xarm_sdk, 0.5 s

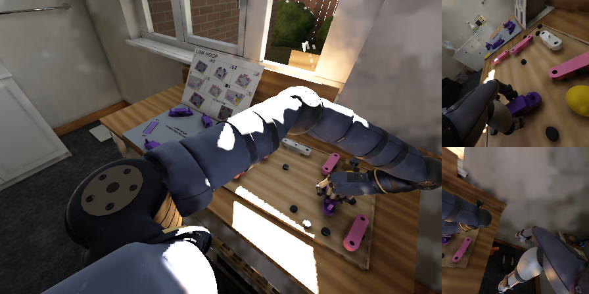R 500 -97 1061, 0 0 -100, 100 0 0, 96, tips 15 -12 123, 21 106 124, 4 106 125, -13 107 122, -28 104 102. L 562 133 775, 0 0 -100, 45 -89 0, 33, tips 15 -21 124, 24 -70 126, 6 -70 125, -10 -40 60, -21 -40 54. Head 56 43. Camera 97 68 1283, 41 60 -69, 83 -56 0
right.set_servo_cartesian([500.3, -97.2, 1060.8, -179.9, 0.0, 90.0])
right.set_gripper_position(850)
right.move_thumb(14.9, -12.0, 123.1)
right.move_index(21.1, 105.6, 124.2)
right.move_middle(3.9, 106.3, 125.3)
right.move_ring(-12.5, 106.7, 121.6)
right.move_little(-28.1, 104.4, 102.2)
left.set_servo_cartesian([561.7, 133.3, 775.5, 179.8, 0.0, 26.6])
left.set_gripper_position(296)
left.move_thumb(15.0, -21.3, 124.1)
left.move_index(23.6, -69.5, 125.6)
left.move_middle(6.2, -69.8, 125.2)
left.move_ring(-9.7, -40.0, 60.0)
left.move_little(-21.2, -39.7, 54.3)
head.move(55.8, 43.2)

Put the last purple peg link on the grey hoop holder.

right.set_servo_cartesian([499.9, -97.3, 1061.0, -179.9, 0.0, 89.9])
left.set_servo_cartesian([561.0, 132.7, 805.4, 179.8, 0.0, 26.6])
left.set_gripper_position(165)
left.move_thumb(15.6, -35.2, 121.1)
left.move_index(22.7, -62.0, 124.1)
left.move_middle(6.0, -62.2, 123.0)
left.move_ring(-9.7, -41.1, 57.1)
left.move_little(-21.4, -41.1, 51.2)
head.move(55.6, 43.3)
